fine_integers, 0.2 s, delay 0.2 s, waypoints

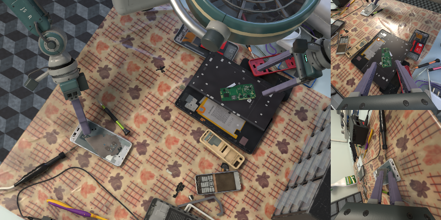R 435 55 29, 48 60 -64, -40 -50 -77, 13. L 117 382 93, 37 -48 -80, -79 -61 0, 55. Camera 600 310 1056, -28 -10 -95, -50 87 6
43538,5521,2907,-21610,7625,-3536,1306,11712,38191,9254,24596,-12018,8287,5520

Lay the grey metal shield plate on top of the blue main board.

41800,3312,7073,-21527,7587,-3577,3106,11701,38184,9252,24600,-12010,8289,5520
